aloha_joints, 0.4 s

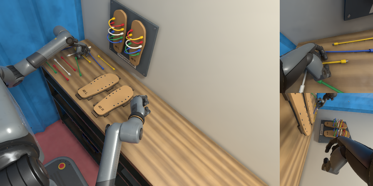R joints 3 41 -21 131 26 -35 -41, 580 -141 137, 87 -2 -49, 19 93 30, 8, tips 17 29 107, 25 64 109, 6 44 75, -13 40 67. L joints 10 36 12 96 39 -78 29, 577 458 7, 2 -35 -94, -90 -42 14, 8, tips 17 -29 108, 25 -64 109, 6 -44 75, -13 -40 67. Torso joints 616. Base. Camera 166 -424 779, 51 42 -75, 75 -65 15
[0.176, 0.634, 0.211, 1.673, 0.681, -1.359, 0.507, 0.08, 0.017, -0.029, 0.108, 0.025, -0.064, 0.109, 0.006, -0.044, 0.075, -0.013, -0.040, 0.067, 0.057, 0.717, -0.360, 2.291, 0.453, -0.608, -0.711, 0.09, 0.017, 0.029, 0.107, 0.025, 0.064, 0.109, 0.006, 0.044, 0.075, -0.013, 0.040, 0.067, 0.616, 0.000, 0.000, 0.000]

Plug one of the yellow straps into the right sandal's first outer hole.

[0.170, 0.623, 0.208, 1.655, 0.677, -1.327, 0.494, 0.08, 0.018, -0.029, 0.108, 0.025, -0.064, 0.108, 0.006, -0.043, 0.075, -0.013, -0.040, 0.066, 0.057, 0.716, -0.361, 2.291, 0.453, -0.608, -0.711, 0.09, 0.017, 0.029, 0.107, 0.025, 0.064, 0.109, 0.006, 0.043, 0.075, -0.013, 0.040, 0.066, 0.616, 0.000, 0.000, 0.000]
